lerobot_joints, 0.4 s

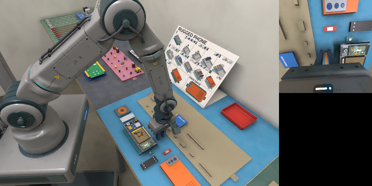R joints -11 46 1 116 -1 18 71, 491 90 815, -1 1 -100, -85 -52 0, 17. Torso joints 576. Base. Camera 380 -394 1523, 3 74 -68, 100 -4 0
{"j1.pos": -10.8, "j2.pos": 46.3, "j3.pos": 0.9, "j4.pos": 116.4, "j5.pos": -0.6, "j6.pos": 17.7, "j7.pos": 70.7, "grip.pos": 15, "t1.pos": 576.0, "forward.pos": 0.0, "left.pos": 0.0, "turn_left.pos": 0.0}

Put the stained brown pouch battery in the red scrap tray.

{"j1.pos": -8.4, "j2.pos": 41.8, "j3.pos": 3.8, "j4.pos": 118.0, "j5.pos": -6.2, "j6.pos": 20.8, "j7.pos": 61.2, "grip.pos": 15, "t1.pos": 576.1, "forward.pos": 0.1, "left.pos": 0.0, "turn_left.pos": 0.0}
